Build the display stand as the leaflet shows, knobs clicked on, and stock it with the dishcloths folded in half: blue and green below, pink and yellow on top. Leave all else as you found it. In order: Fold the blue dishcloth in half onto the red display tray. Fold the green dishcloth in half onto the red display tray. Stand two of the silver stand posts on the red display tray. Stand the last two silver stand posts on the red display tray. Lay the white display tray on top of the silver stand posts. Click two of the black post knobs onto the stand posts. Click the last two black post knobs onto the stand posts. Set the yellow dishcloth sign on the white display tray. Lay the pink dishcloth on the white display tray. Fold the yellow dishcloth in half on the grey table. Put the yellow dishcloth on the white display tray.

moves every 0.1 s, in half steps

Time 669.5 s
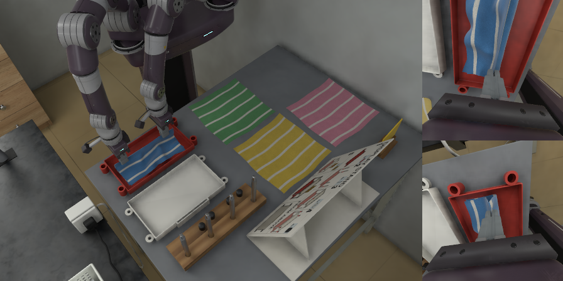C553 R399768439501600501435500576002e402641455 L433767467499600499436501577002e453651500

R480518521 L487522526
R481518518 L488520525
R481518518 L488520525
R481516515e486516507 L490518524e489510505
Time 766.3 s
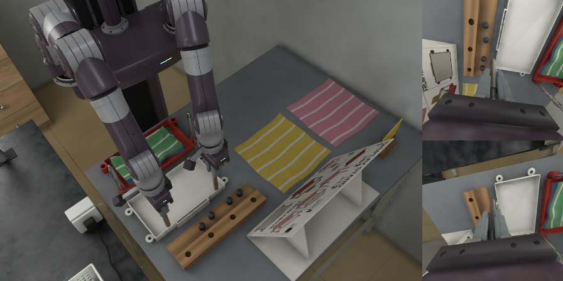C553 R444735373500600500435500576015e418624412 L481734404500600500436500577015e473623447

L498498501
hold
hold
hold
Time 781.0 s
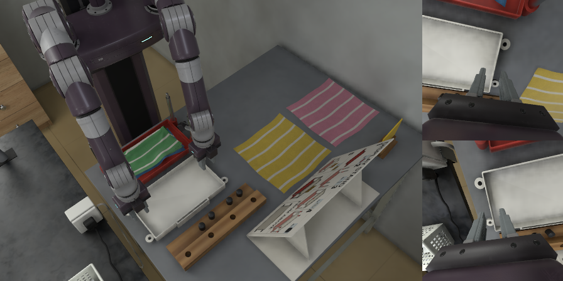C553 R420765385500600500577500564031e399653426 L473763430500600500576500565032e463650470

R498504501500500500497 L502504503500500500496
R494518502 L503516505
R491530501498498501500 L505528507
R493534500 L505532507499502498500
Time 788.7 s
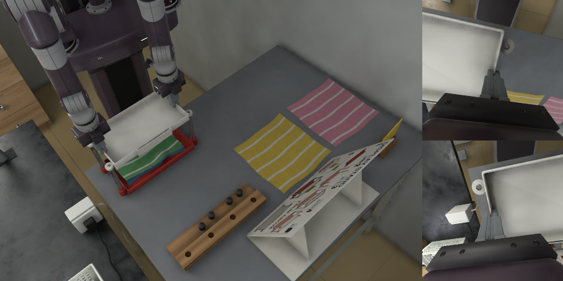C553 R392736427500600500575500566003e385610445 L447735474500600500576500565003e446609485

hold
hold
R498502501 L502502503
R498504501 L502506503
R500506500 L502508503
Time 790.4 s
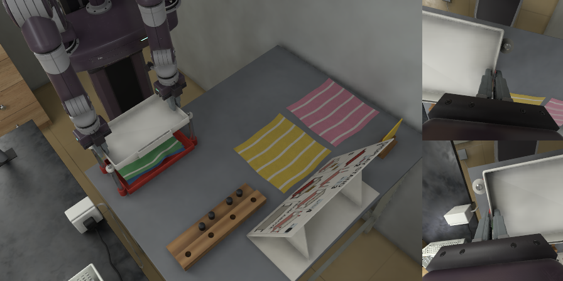C553 R392739427500600500575500566011e385613443 L447738474500600500576500565011e446612483

hold
R501498502500500500510 L499498503500500500510
hold
hold
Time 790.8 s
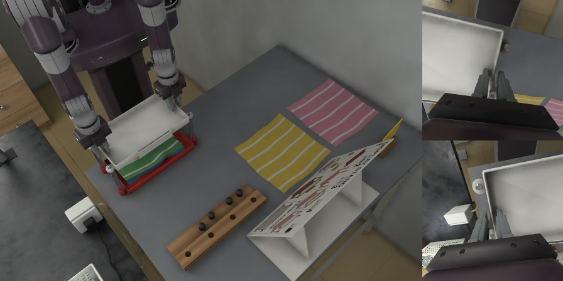C553 R392739427500600500575500566021e385613443 L447738474500600500576500565021e446612483

hold
R499496503500500500504 L499496503500500500504
R499482503 L499482503
R499462503500500500504 L499464503500500500504
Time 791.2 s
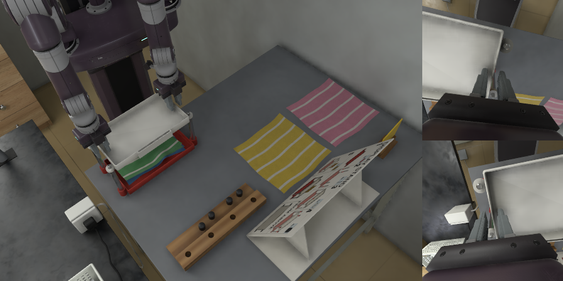C553 R392736427500600500575500566029e385611444 L447736474500600500576500565029e446611484

R499438503 L499440503
R501426504 L499426503
R501448504 L499448503
R499480503 L499480503
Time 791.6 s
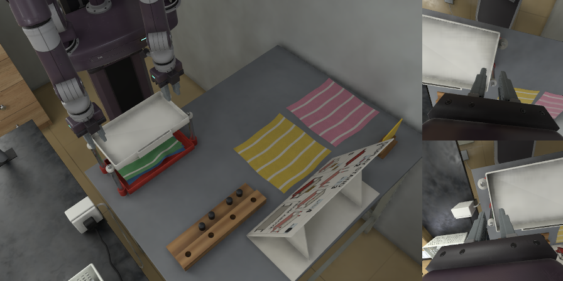C553 R392725428500600499575501566029e382602451 L447724474500600500576500565029e445600492

hold
hold
hold
hold
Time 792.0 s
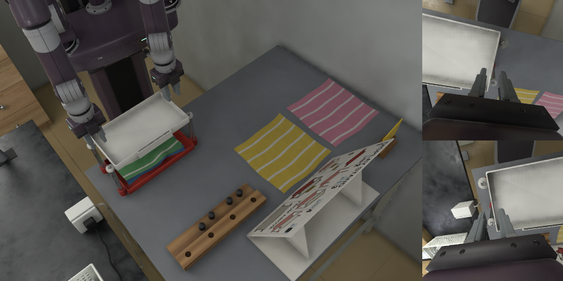C553 R392725427499600500575500566029e382602451 L447724474500600500576500565029e445600492

hold
R499498506
L499498503
hold
hold
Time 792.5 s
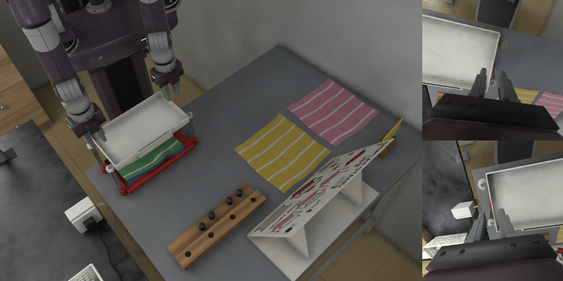C553 R392725428499600500575500566029e382601451 L447724474500600500576500565029e445600493

hold
R528496491500484500500 L517498483500516500500
R558496479500468500500 L534496464500532500500
R572496474500462500500 L544496455500538500500
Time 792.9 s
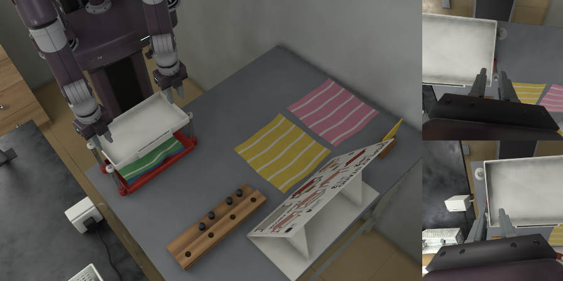C553 R399725424499600500564501576029e385602450 L451724469500600500584500553029e448601492

R573498476500462500500 L544498455500538500500
R572496477501462497500 L543498456500538500500
R570496481501462497503 L542498459499538498503
R570496481499462498500 L542498459497538499500
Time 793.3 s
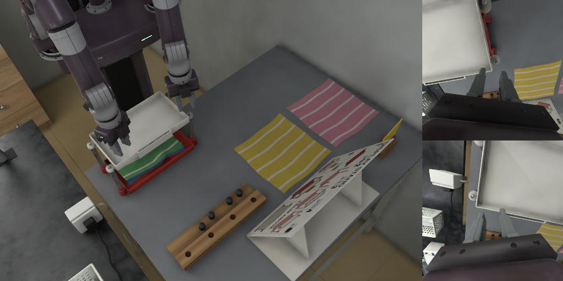C553 R414725419499600500541500591032e393606449 L460723459500600500596500528032e453603489

R572496482499460498500 L544498458497540499500
R575496482499460498500 L544498455499540498500
R575500482500462500500 L544500455499538498500
R578508483502464499500 L547508455500538500500
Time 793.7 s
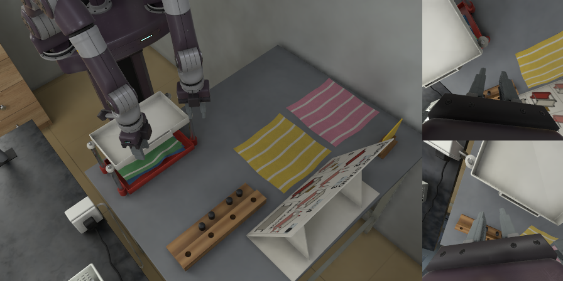C553 R430725415499600500513500599032e401611448 L470724449500600500600500499032e459607486

R581518483501462497500 L552518452500538500500
R586532484499462498500 L554532451499538498500
R585544485499462498503 L554544451497536499503
R574552490499464498500 L543552460497536499500
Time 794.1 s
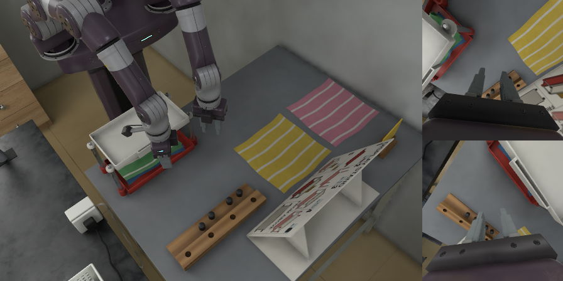C553 R448733411499600501485499599035e411623446 L481731439499600500596501472035e466619481

R557556495498464497500 L531552471499536498500
R539554500498466497500 L517552483499534498500
R524552503499470498500 L506550491499532498500
R516552506499472498500 L499552496497530499500
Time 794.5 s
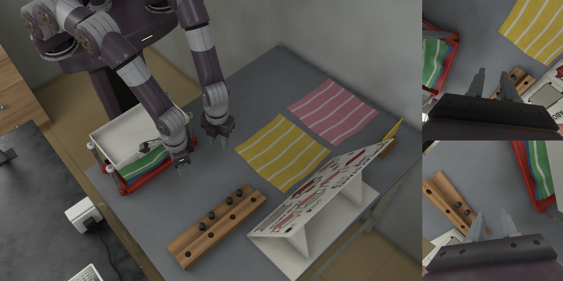C553 R456745411499600500462499593035e418637445 L485743435499600501586501449035e469631476

R515554504499472498500 L501554497497530499500
R514556503499470498500 L501558497499530498500
R509560503499470498500 L498560497499530498500
R504562502499472498500 L496560498499530498500
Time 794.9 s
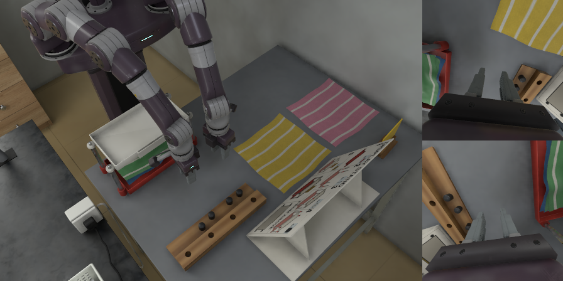C553 R459757412499600500443499582035e421648445 L485756434499600501572501431035e470642474

R503558501499474498500 L494558499497528499500
R500536500499484498500 L496536501497516499500
L497512502
hold
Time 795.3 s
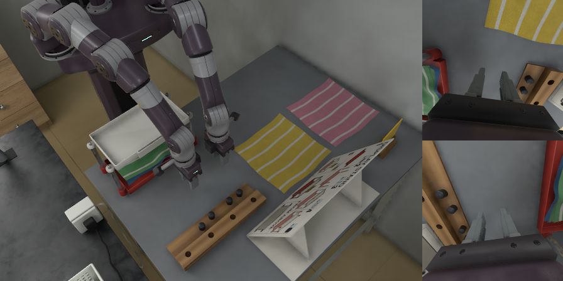C553 R459764411500600500435500576035e421656444 L485762433500600500565500424035e470649473

L497496502500500500500
L498498501
hold
hold
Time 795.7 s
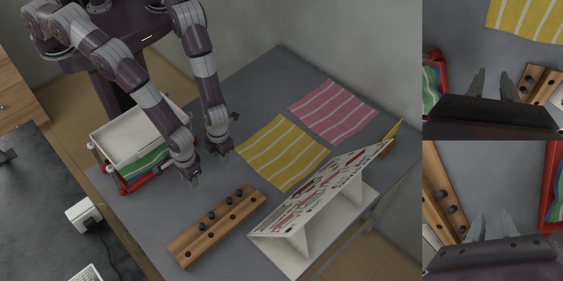C553 R459764411500600500435500576035e421656444 L484762433499600500565500424035e470649473

hold
L498496501
R498498501
hold
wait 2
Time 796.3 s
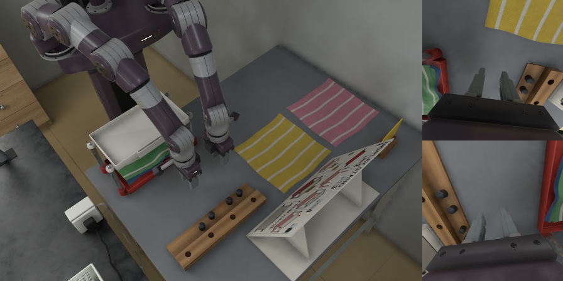C553 R459764411500600500435500576035e421656444 L484762433500600500565500424035e470649473

B503500500
B513500500
B527500500
B539500501
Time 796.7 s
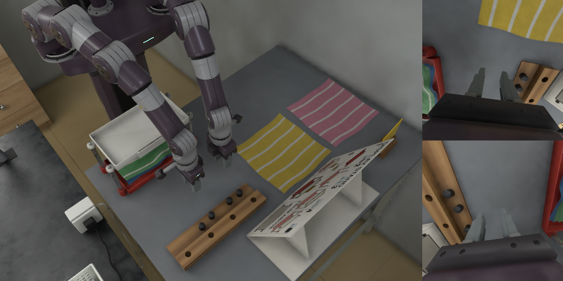C553 R462763406500600500435500576035e424657440 L488761428500600500565500424035e473649468

B546500501
B547500500
L498498501 B542500500
B532500501
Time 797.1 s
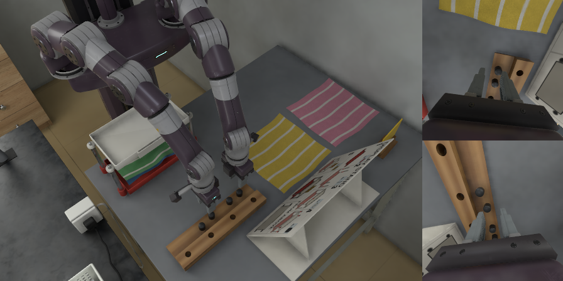C553 R474764389500600500435499576035e435657424 L499763411499600501565501424035e483649452

B519500501
hold
hold
hold
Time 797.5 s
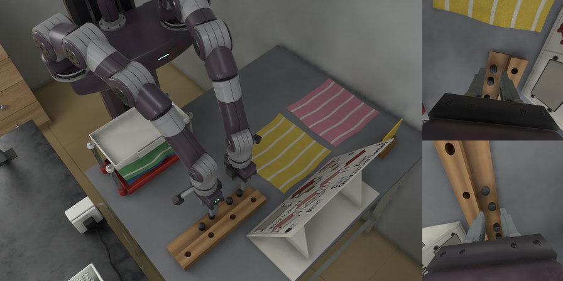C553 R475763388500600500435500576035e437656420 L500762409500600500565500424035e486648448

R499500498
hold
hold
hold
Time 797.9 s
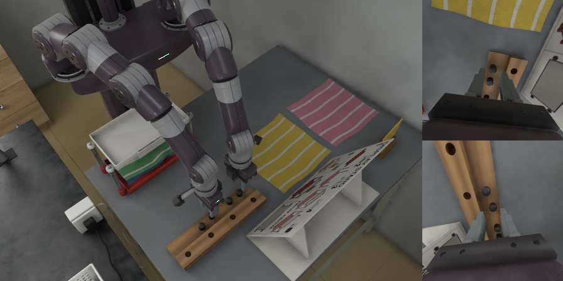C553 R475764387500600500435500576035e437657420 L501762409499600500565501424035e486649448

hold
R497512502 L497512499
R496530501 L497528495
R494538499 L495536493
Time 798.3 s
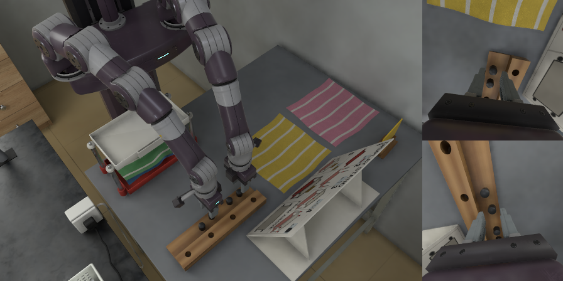C553 R474768387499600500435500576035e437660420 L500766408499600500565501424035e486653448

R497534499 L497534495499502498500
R498534501 L497534499
R499534503499500498497 L497532502499500498497
R498528501 L498526504
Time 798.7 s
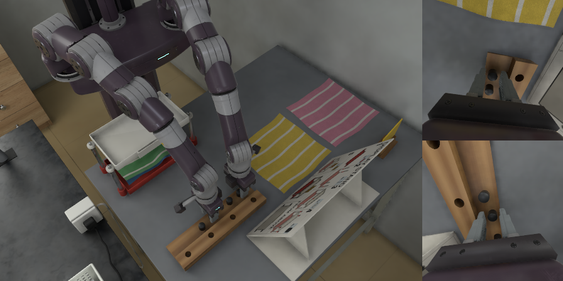C553 R474776387500600500435500576032e437668420 L500773408500600500565500424032e485660448

R498520501 L499520503
R498510501 L498512501
hold
hold
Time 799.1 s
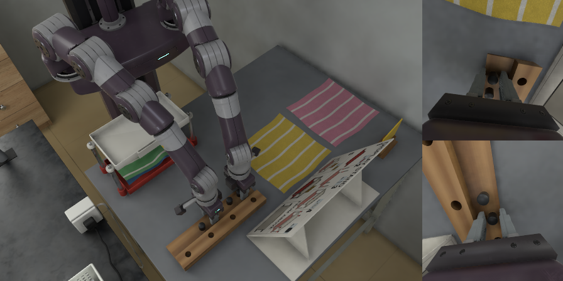C553 R474778387500600500435500576032e436671420 L500776408500600500565500424032e485664448

R498496501500500500492 L498496501500500500492
hold
hold
hold
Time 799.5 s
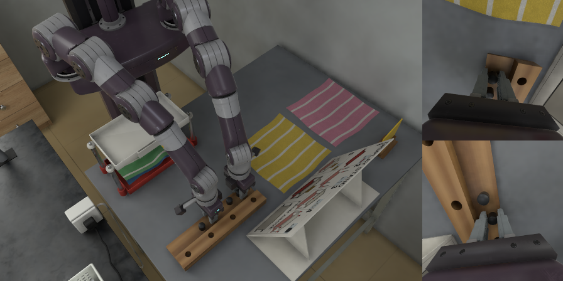C553 R474778387500600500435500576024e436672420 L500776408500600500565500424024e485664448

R499498503500500500476 L499498503500500500476
hold
hold
hold
R497486502 L498486501
